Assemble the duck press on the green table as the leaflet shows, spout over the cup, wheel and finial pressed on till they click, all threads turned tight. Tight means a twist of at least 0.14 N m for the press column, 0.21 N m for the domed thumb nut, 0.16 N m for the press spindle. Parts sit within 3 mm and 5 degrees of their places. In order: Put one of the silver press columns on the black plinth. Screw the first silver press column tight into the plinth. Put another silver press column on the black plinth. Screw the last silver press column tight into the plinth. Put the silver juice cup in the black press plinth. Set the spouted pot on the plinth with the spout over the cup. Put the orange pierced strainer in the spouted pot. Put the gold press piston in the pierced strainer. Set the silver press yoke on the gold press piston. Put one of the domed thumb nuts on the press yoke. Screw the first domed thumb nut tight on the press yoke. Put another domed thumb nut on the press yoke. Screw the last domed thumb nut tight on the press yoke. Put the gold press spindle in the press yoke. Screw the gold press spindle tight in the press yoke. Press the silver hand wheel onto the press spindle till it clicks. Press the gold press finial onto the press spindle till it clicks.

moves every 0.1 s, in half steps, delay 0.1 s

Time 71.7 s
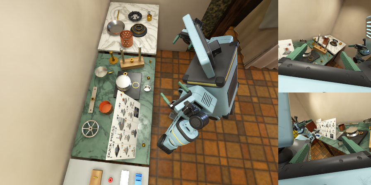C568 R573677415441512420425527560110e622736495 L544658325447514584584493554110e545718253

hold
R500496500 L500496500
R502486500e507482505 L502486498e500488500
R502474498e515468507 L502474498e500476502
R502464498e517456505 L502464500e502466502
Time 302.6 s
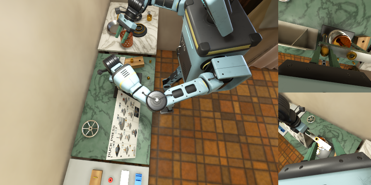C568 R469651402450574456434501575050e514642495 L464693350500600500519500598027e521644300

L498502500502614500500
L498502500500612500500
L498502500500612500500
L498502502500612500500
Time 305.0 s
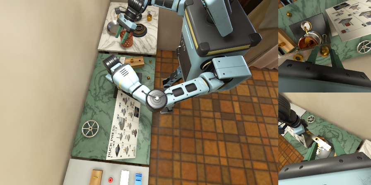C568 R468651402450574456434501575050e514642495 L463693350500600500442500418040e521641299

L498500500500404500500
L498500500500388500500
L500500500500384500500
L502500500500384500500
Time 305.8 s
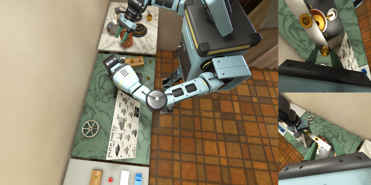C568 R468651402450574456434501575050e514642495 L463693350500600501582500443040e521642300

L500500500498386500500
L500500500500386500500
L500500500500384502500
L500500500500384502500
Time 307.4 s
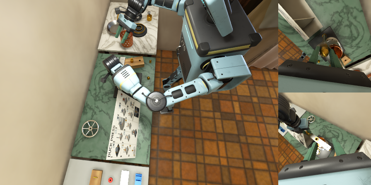C568 R468651402450574456434501575050e514642495 L463693350500600501441499581031e521646300

L500500500500500500497
hold
L500500500500500500497
hold
L500500500500512500500
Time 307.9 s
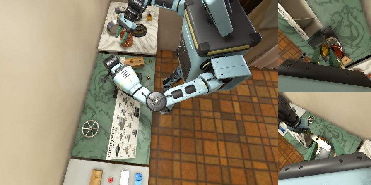C568 R468651402450574456434501575050e514642495 L463693350500600501441499581028e521646300

L500500500500554500500
L500500500500596500500
L500500500500612500500
L500500500500616500500
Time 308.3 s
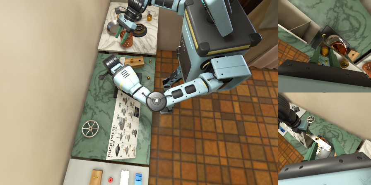C568 R468651402450574456434501575050e514642495 L463693350500600501486499599028e521645300

L500500500500616500500
L500500500500616500500
L500500500500616500500
L500502498500616500500
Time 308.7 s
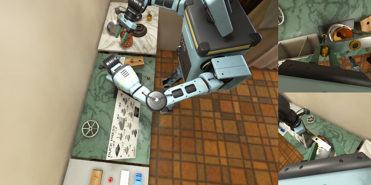C568 R468651402450574456434501575050e514642495 L463693350500600501559500581028e521644300

L500502498500616500500
L500502498500616500500
L498502498500616500500
L498502498500616500500
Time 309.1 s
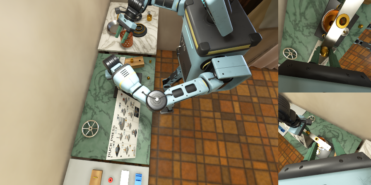C568 R468651403450574456434501575050e514642495 L463693350500600500600500495028e521643300

L498502498500616500500
L498502498500616500500
L498502498500616500500
L500502500500610500497
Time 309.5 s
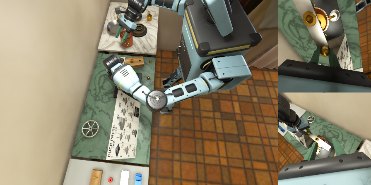C568 R468651402450574456434501575050e514642495 L463693350500600500560501420027e521642299

L500500500500580500497
L500500500500496500500
hold
hold
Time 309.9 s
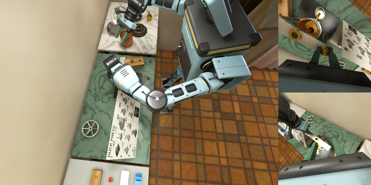C568 R468651402450574456434501575050e514642495 L463693350499600500534501406027e521642299

hold
hold
L500500500500504500504
L500500500500510500500
L500500500500514500500
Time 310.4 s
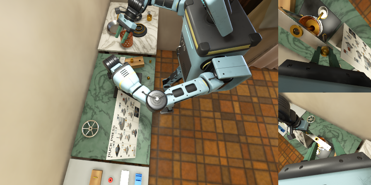C568 R468651402450574456434501575050e514642495 L463693350499600500533501406026e521642299

L500500500500512500500
L500500500500508500500
hold
hold
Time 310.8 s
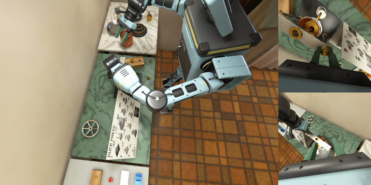C568 R468651402450574456434501575050e514642495 L463693350499600500528501404026e521642299

R506512499502498498500 L500500500500504500516
R515526497503498496500 L500498500
R526546495508496493500 L500486500500500500500
R536566493511494488500 L500472500
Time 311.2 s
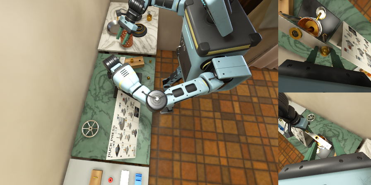C568 R472657402453577457433500574050e514644495 L463692350499600500527501404042e521641299

R545580489513492486500 L505454497500496500500
R551592488515490487500 L509440496500490498500
R553592491515490487500 L520446492504468491500
R555594491515490485500 L529460488508442483500
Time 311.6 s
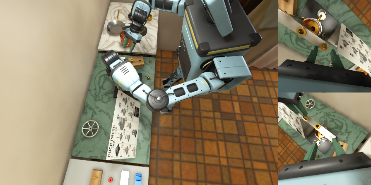C568 R481674400463585462428500570050e514649493 L465682349501600501534501406042e521637299

R553592491515490485500 L536470485510430482500
R553592491515490485500 L536472485513428484500
R553592491517492487500 L535470487515428487500
R553592491517492487500e499530475 L535470487517428487500
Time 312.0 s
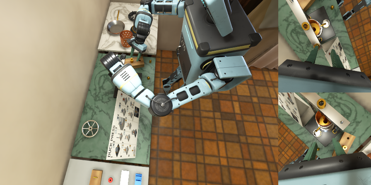C568 R494696397476593471423500564050e514659489 L473674346510598515581501441042e525636290

R553592491517490487500 L533472488519426490500
R553592493517490487500 L531472488520426492500
R555594493517490487500 L531470488522428494500
R553592491517490487500 L530470486523428499500
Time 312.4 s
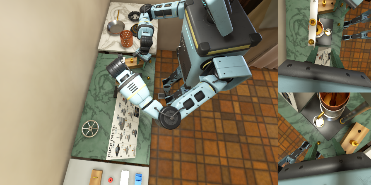C568 R505714396486597481419500559050e515665484 L479668344504595532599501486042e532637280

R553592491517490487500 L528470485522428503500
R553590493519490490500 L526468485522428504500e564492440
R548582494516490491500 L524468483519428506500
R542572494514492491503 L524470481519428508500
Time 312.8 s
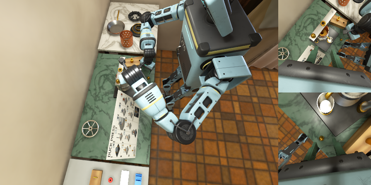C568 R517737394497600495414500551050e516677473 L486661340477587543589501546042e548637263

R529552496509494494500 L524468481518428512500
R519532498507496497500 L523468478516428513500
R509514498 L521470478513434515500
R502504498 L519474479509442514500
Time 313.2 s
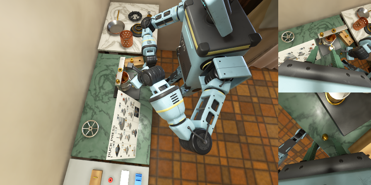C568 R522745393500600500413500549053e518681469 L491654335447578532553501585042e559635256

L515482485506456509500
L508490489505472507500
L503496495
R500500500 L500498498
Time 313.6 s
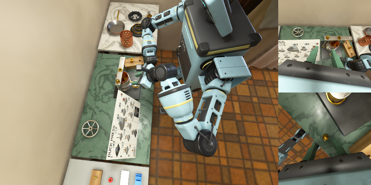C568 R522745393500600500413500549053e518681469 L494651333437574522533500594042e561634255

hold
hold
R500508502
R498518502
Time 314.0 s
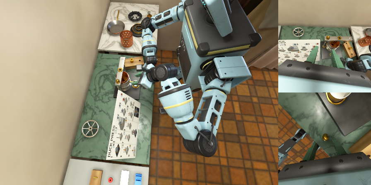C568 R522745393500600500413500549053e518681469 L493651333437574522533500594042e561633255

R498534502
R496546501
R498546502
R500538502
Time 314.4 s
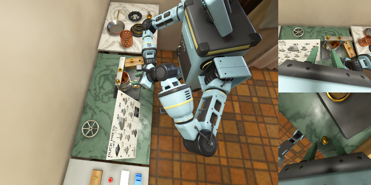C568 R521753393500600500413500549053e519683469 L493651333437574522533500594042e561633255

R500530500
R500522500
hold
R500504500
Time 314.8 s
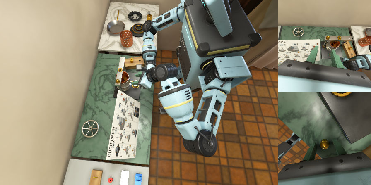C568 R522759394500600500413500549053e521686468 L493651333437574522533500594042e561633255

R500500500500500500496
R500500500
R500500500500500500496
hold
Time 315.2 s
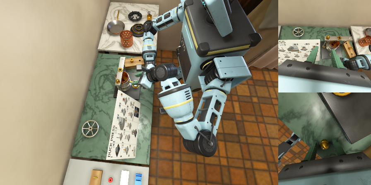C568 R522759394500600500413500548045e521686468 L493651333437574522533500594042e561633255

R500500500500500500496
hold
R500500500500500500496
hold
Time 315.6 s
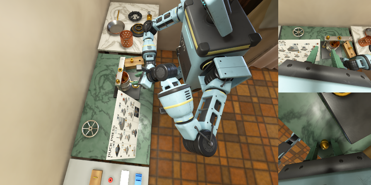C568 R522759393500600500413500548037e521686468 L493651333437574522533500594042e561633255

R500500500500500500496
hold
R500500500500500500496
hold
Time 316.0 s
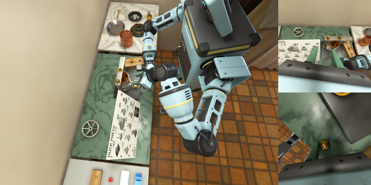C568 R522759393500600500413500548029e521686468 L493651333437574522533500594042e561633255

R500500500500500500496
hold
R500500500500500500496
hold
R500500500500500500496
R500500500500500500505
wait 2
R498486500
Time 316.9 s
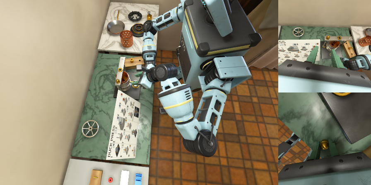C568 R522759393500600500413500548027e521686468 L493651333437574522533500594042e561633255

R494470499500496500500
R480446496500474500500
R468428495500448500500e464440497
R458416495500432500500
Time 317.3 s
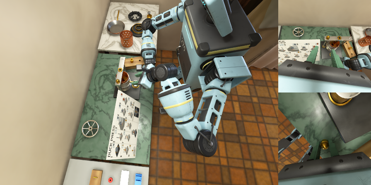C568 R519750393500600500407500536027e519683469 L494651333437574522533500594042e561633255

R452410494500426498500
R450408496502424498500
R450408494500422500500
R452408494500422500500
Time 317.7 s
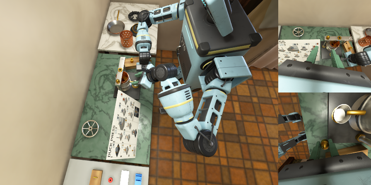C568 R507728392500600500404500473027e509663468 L493651333437574522533500594042e561633255

R450408494500422500500
R450410494500422500500
R448410495500422500500
R446412497500422500500
